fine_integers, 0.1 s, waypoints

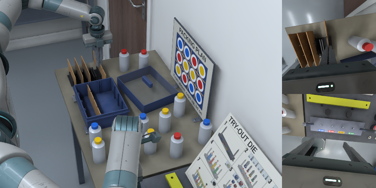R 417 -314 216, 0 0 -100, 0 -100 0, 128. L 527 557 65, 0 0 -100, 100 5 0, 2. Base. Camera 210 -1056 1228, 24 73 -64, 95 -30 1
41680,-31414,21606,-31414,6,38,12800,52709,55744,6526,-21681,-22734,-63,226,0,0,0

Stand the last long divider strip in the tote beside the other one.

41687,-31468,21586,-31412,9,30,12800,52718,55745,6706,-21716,-22792,-42,24,1,11,0
